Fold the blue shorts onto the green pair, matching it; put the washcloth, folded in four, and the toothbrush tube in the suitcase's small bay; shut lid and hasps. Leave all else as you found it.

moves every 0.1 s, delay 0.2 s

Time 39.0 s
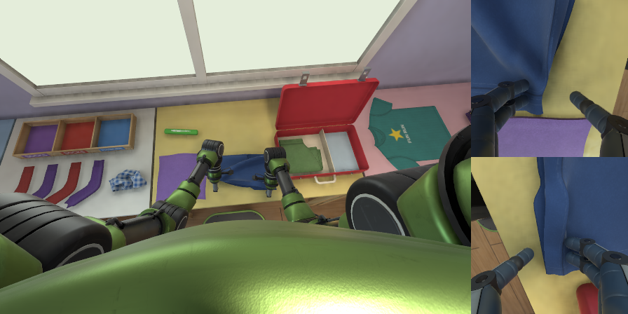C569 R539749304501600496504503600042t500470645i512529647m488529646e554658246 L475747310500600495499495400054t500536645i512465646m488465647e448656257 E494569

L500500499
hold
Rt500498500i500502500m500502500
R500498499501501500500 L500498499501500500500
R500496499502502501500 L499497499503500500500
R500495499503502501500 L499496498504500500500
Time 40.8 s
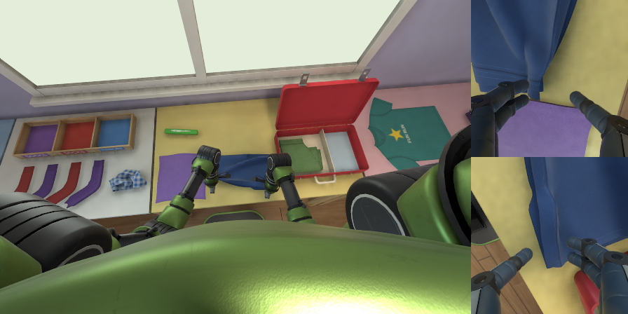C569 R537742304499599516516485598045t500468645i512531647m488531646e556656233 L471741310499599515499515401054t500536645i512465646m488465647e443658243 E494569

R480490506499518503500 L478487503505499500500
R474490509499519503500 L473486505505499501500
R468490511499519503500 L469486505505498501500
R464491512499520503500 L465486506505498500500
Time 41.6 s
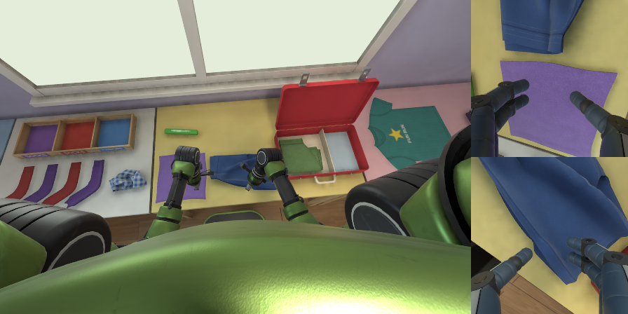C569 R519736311500599515558488581045t500468645i512531647m488531646e558656237 L452731314498596528503528404054t500536645i512465646m488465647e441657232 E494569

R464497511498520504500 L467496503504498501500
R467499510498518503500 L469498503
R469500509497516502500 L471499502501499500500
R471500509497515501500 L472499502
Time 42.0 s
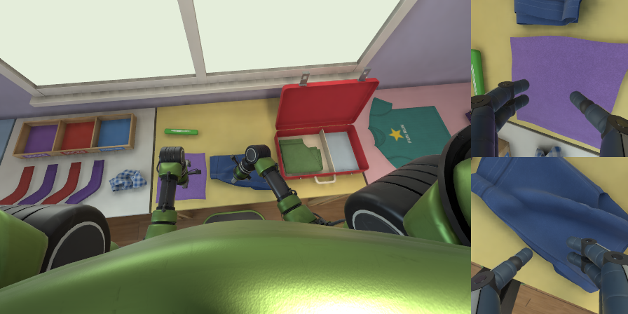C569 R505734315500599513577492563045t500468645i512531647m488531646e557657244 L440729316497594534504534406054t500536645i512465646m488465647e443657229 E494569

R472500509497514501500 L474499501500498500500
R474500508497514501500 L475499501
R475500507497513502500 L476500501
R477501506498512502500 L478500501500499500500
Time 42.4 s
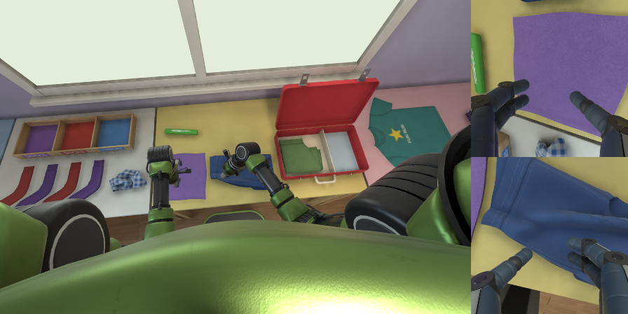C569 R494734319501600509587495548045t500468645i512531647m488531646e554658250 L430729317497594534506534406054t500536645i512465646m488465647e445657230 E494569

R479501506498512501500 L480500500
R481502505498511501500 L482499500501499500500
R482502505498510501500 L484499500
R484503504498509501500 L485499500500499500500
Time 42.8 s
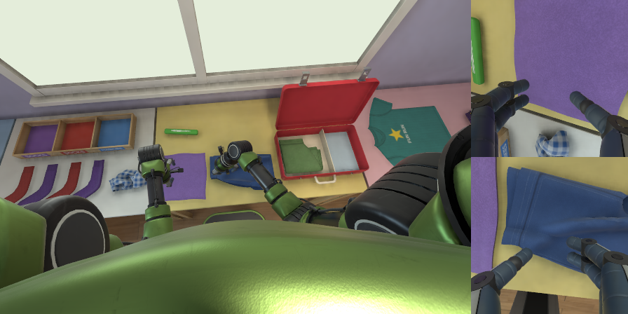C569 R486735321501600506594497534045t500468645i512531647m488531646e551658255 L422729317497594534507534406054t500536645i512465646m488465647e445657233 E494569

R485502504498508501500 L487499500
R488502504499508500500 L488499500500499500500
R489502503499507500500 L490500500
R490502503499506501500 L491499500
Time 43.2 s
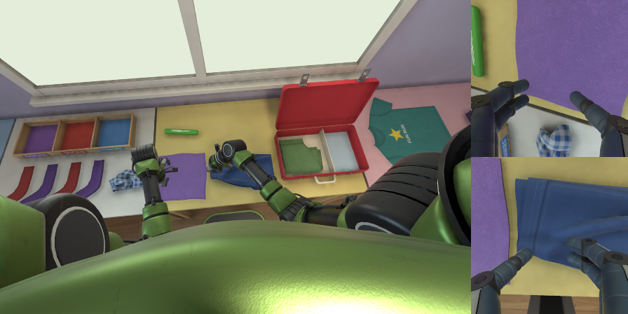C569 R480736323501600503597499523045t500468645i512531647m488531646e548658259 L416729318497594534508534406054t500536645i512465646m488465647e445658235 E494569

R491502502499506501500 L492499500500499501500
R492502502499505501500 L492499500
R493502502499505500500 L493499500500499500500
R493501502499504500500 L494499500
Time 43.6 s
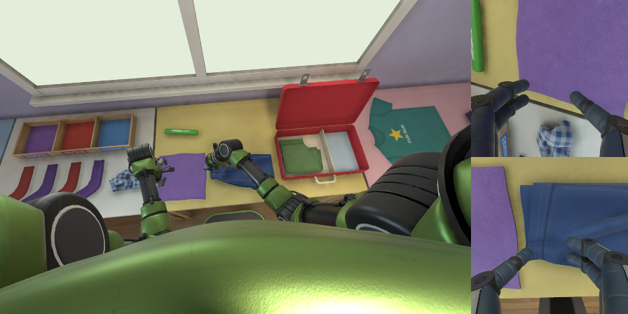C569 R476737324501600501599499515045t500468645i512531647m488531646e546657261 L413729318497594534509534406054t500536645i512465646m488465647e445658236 E494569

R494502501499504500500 L495500499
R496501500
hold
L500499499
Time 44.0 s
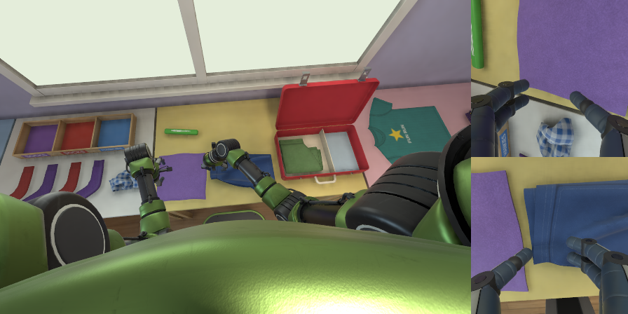C569 R474738325501600500599499511045t500468645i512531647m488531646e544657263 L411729318497594534509534407054t500536645i512465646m488465647e445658237 E494569

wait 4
L502499499
hold
hold
hold
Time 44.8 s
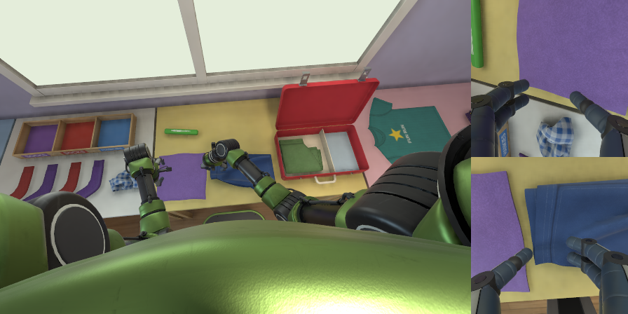C569 R474738325500600500600500510045t500468645i512531647m488531646e544657263 L410729318497594534509534407054t500536645i512465646m488465647e445658237 E494569

R500502499
R499504499501500499500 L500499499
R498507499
R498508499501500498500
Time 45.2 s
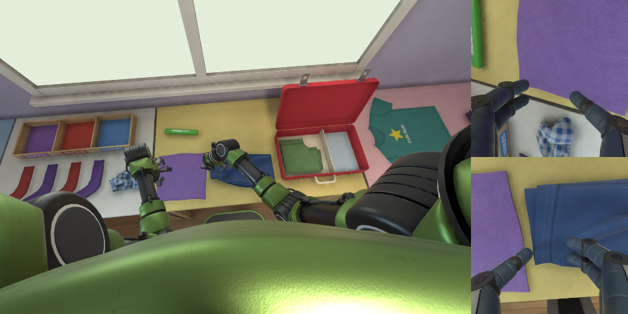C569 R474738325501600500600500510045t500468645i512531647m488531646e544657263 L411729318497594534509534407054t500536645i512465646m488465647e445658237 E494569

R497510499500500497500
R497512499500500496500
R497513499500500496500
R497513499501500496500
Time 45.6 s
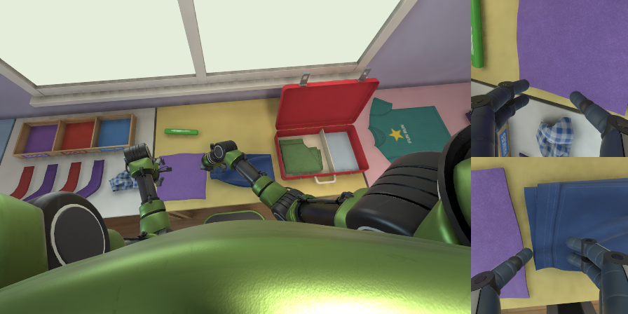C569 R473742325504600500599496510045t500468645i512531647m488531646e542657265 L410729318497594534509534407054t500536645i512465646m488465647e445658237 E494569

R499512499
R500510499
R501508499
R501507499
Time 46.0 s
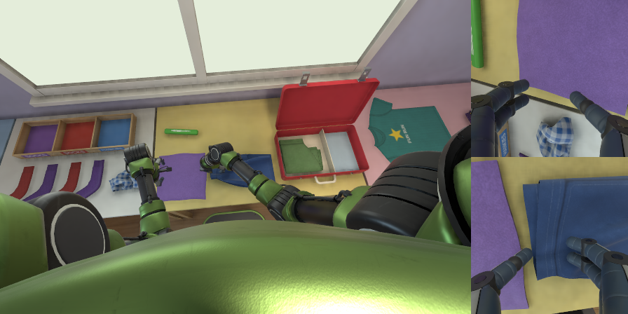C569 R472747325508600501599492510045t500468645i512531647m488531646e539656267 L410729318497594534509534406054t500536645i512465646m488465647e445658237 E494569

R501505499
R500503500
R500502499
hold
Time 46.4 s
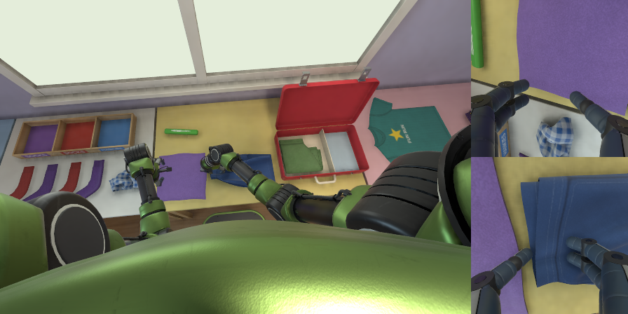C569 R472749325508600501599492510045t500468645i512531647m488531646e538655268 L410729318497594534509534407054t500536645i512465646m488465647e445658237 E494569

R501501499
hold
hold
hold
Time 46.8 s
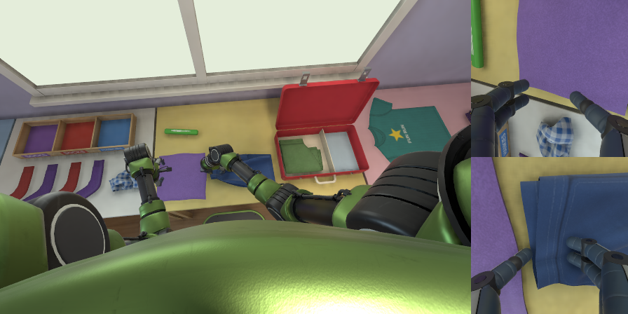C569 R472750324508600501599492510045t500468645i512531647m488531646e538655269 L410729318497594534509534407054t500536645i512465646m488465647e445658237 E494569

hold
hold
hold
R500501499
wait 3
R502501500500500499500t500504500i500495499m500495500
R503501500
R504501500500500498500i500495500
R505501499500500498500t500504500i500496500m500495500
R506501499500500497500t500504500i500496500
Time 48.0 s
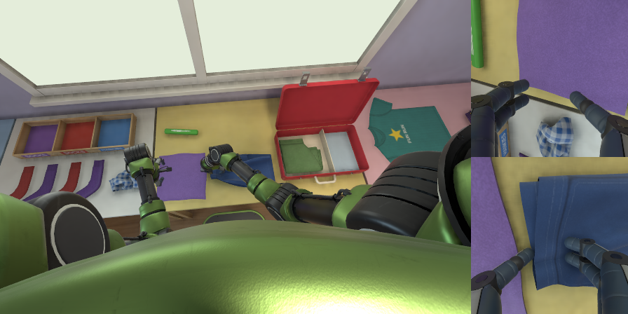C569 R472750325508600501599491510041t500470645i512528646m488528646e538655269 L410729318497594534509534407054t500536645i512465646m488465647e445658237 E494569

R506502499500500497500t500504500i500495500m500496500
R506502499500500497500t500504500m500495500
R506502499500500497500t500504500i500496500
R506503499500500496500i500495500m500496500
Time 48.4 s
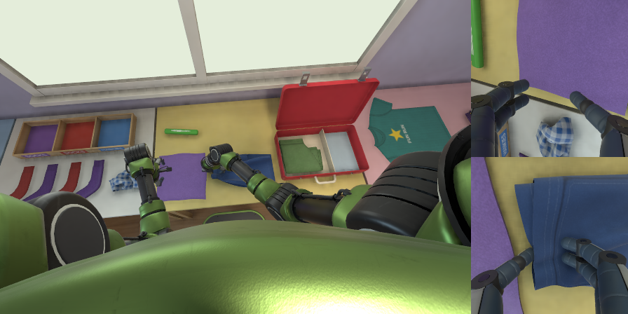C569 R473750325511599501599489510032t500474645i512523646m488523646e538655269 L410729318497594534509534407054t500536645i512465646m488465647e445658237 E494569

R505503499501500495500t500504500m500495500
R505503499501500495500i500495500
R505503499500500495500i500495500m500495500
R505504499t500503501i500495500m500495500
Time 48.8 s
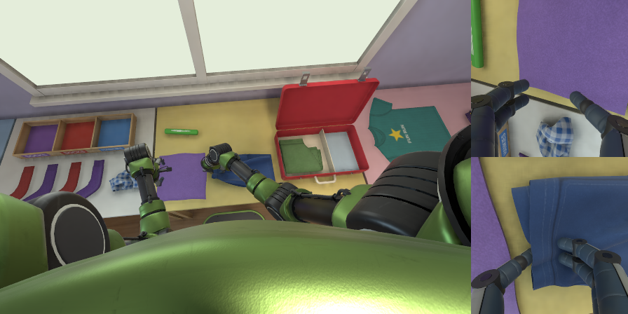C569 R474750325515599502598485510025t500476645i512519646m488518646e537655270 L410729318497594534509534407054t500536645i512465646m488465647e445658237 E494569

Rt500503501i500495500m500495500
Rt500503501i500495500m500495500
Rt500504500i500495500m500495500
Rt500505500i500494500m500494500
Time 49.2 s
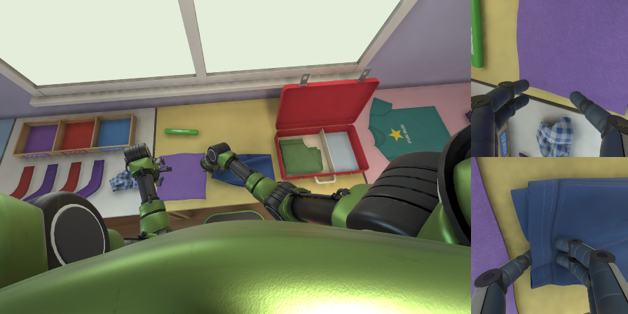C569 R475750326517598502598482510018t500479645i512514647m488514647e536655270 L410729318497594534509534407054t500536645i512465646m488465647e445658237 E494569

Ri500494499m500494499
Rt500502500i500493499m500493499
R504504497t500499500i500493499m500492499
Ri500493499m500492499
Rt500504499i500496498m500495498
Rt500514496i500489495m500489495
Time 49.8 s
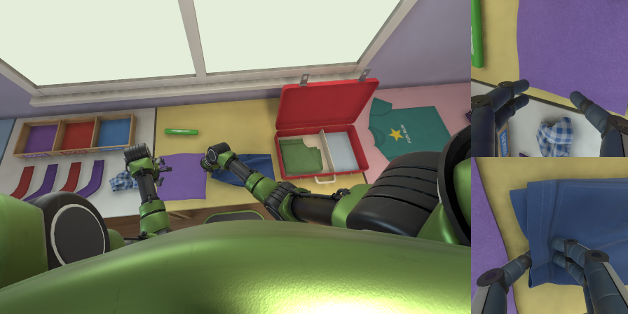C569 R475750326518598502598482510013t500480646i512510648m488511648e536655270 L410729318497594534509534407054t500536645i512465646m488465647e445658237 E494569

Rt500522491i500483491m500483491
Rt500524489i500481490m500480489
R503503498m500481490
Rt500517492
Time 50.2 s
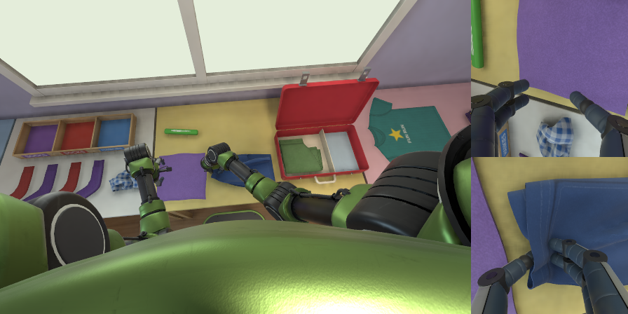C569 R475750326518598502598482510005t500485644i512507647m488508647e536655270 L410729318497594534509534407054t500536645i512465646m488465647e445658237 E494569

hold
hold
R502502497
hold
hold
R502502498
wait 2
R503500498
R503498498
R504496498501500501500
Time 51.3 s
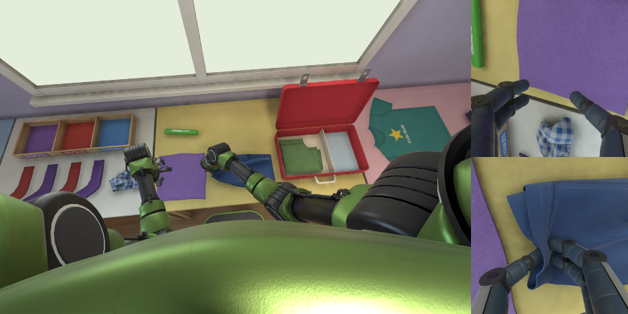C569 R475749325519598502598481510002t500487642i512506646m488506646e537655270 L410729318497594534509534407054t500536645i512465646m488465647e445658237 E494569

R503493499i500483492
R504491499501499502500
R504488499501499502500
R504486499501499502500
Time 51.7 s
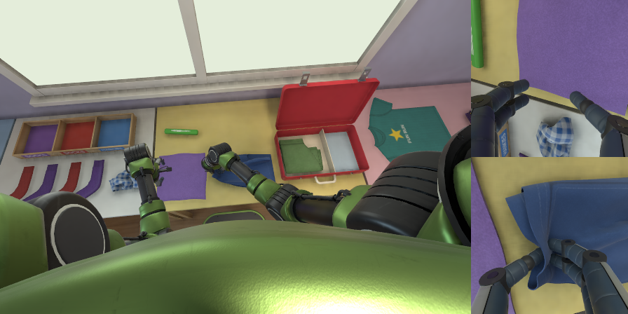C569 R476748325518598502598482510001t500487642i512505646m488505646e538655268 L410729318497594534509534406054t500536645i512465646m488465647e445658237 E494569

R504484500502499502500
R505483500
R505482500501499502500
R505482500501499502500
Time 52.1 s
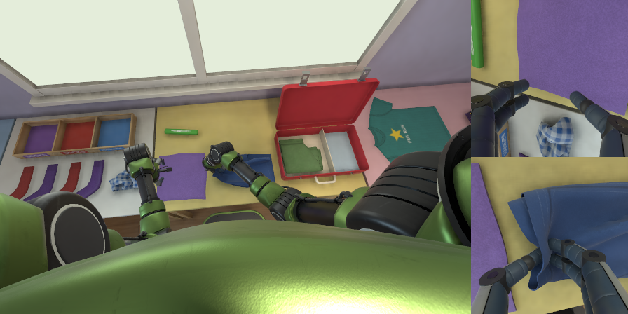C569 R477743325515599504598484511001t500487642i512505646m488505646e541656265 L410729318497594534509534407054t500536645i512465646m488465647e445658237 E494569

R505483499502499503500
R504484499
R504486499501499502500
R503488500
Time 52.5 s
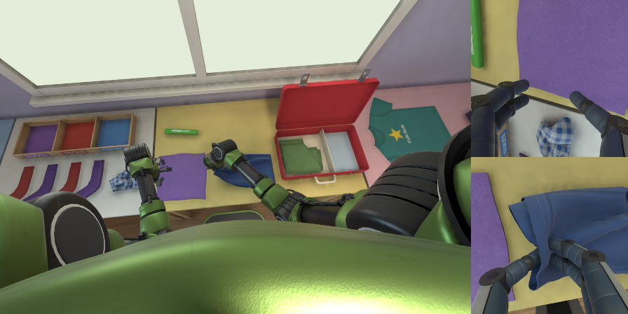C569 R479738325513599506598486512001t500487642i512505646m488505646e545657262 L410729318497594534509534406054t500536645i512465646m488465647e445658237 E494569

R503491500501500501500
R502492499501500501500
R502494499
hold
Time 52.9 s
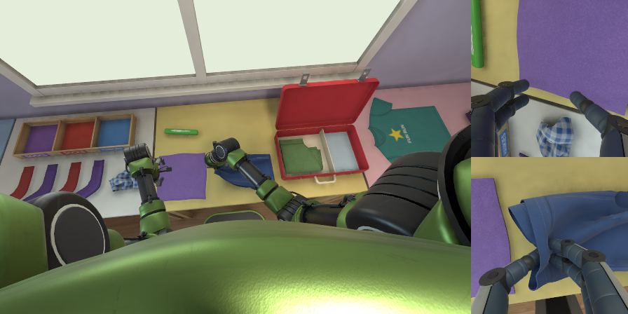C569 R480733326511599507599488512001t500487642i512505646m488505646e547657260 L410729318497594534509534407054t500536645i512465646m488465647e445658237 E494569

R501498499
hold
hold
R501497500500499499500
R503495500
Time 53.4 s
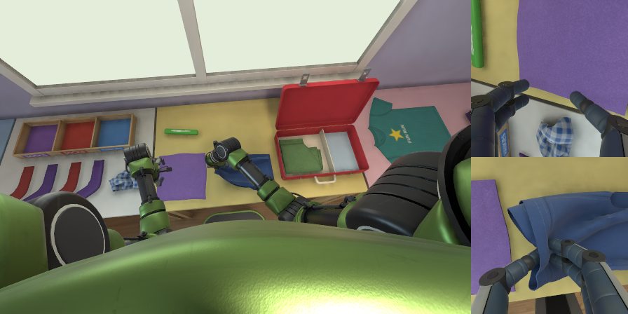C569 R480731325510599508599489512001t500487642i512505646m488505646e547658259 L410729318497594534509534407054t500536645i512465646m488465647e445658237 E494569

R503493500500498498500
R504493499500498498500
R504493499500498497500
R505493499500499497500
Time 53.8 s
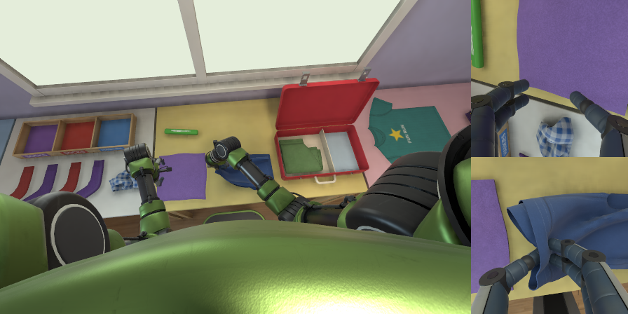C569 R481730325512599508598487514001t500487642i512505646m488505646e547658259 L410729318497594534509534407054t500536645i512465646m488465647e445658237 E494569

R504493499500499497500
R504492500500498497500
R505491500500498497500
R506490500500498497500
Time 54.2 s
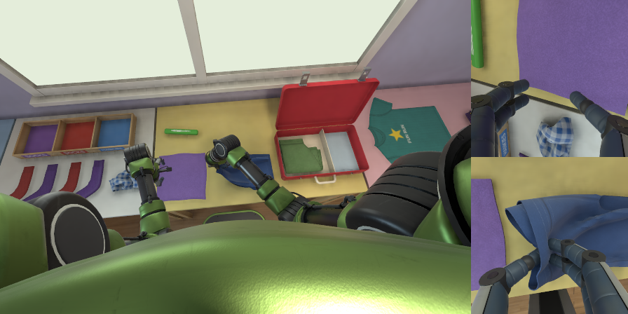C569 R482728325515599508598484515001t500487642i512505646m488505646e547658259 L410729318497594534509534407054t500536645i512465646m488465647e445658237 E494569

R506490499500498496500
R507490500500497496500
R507489500500497496500
R508488500500497496500
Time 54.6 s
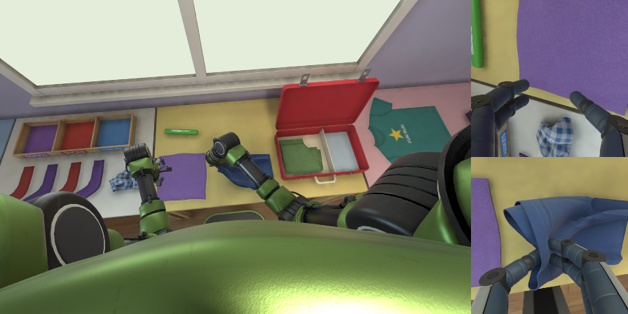C569 R484724326519598508596480518001t500487642i512505646m488505646e547657259 L410729318497594534509534406054t500536645i512465646m488465647e445658237 E494569

R508487500500497495500
R509487500500497495500
R509486500500497495500
R510485500500496494500
